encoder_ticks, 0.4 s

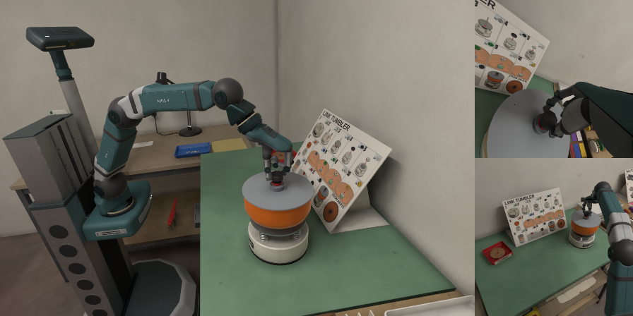R joints 29 26 60 57 0, 638 -297 237, 0 0 -100, 88 -48 0, 6, tips -2 31 125, 32 60 125, 6 44 71. Torso joints 413. Camera 519 -873 575, 3 90 -44, 99 -7 -8
2373,2349,2727,2694,2048,6,-2,31,125,32,60,125,6,44,71,413

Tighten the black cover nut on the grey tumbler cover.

2373,2349,2727,2694,2048,0,12,39,123,23,51,121,6,44,71,413
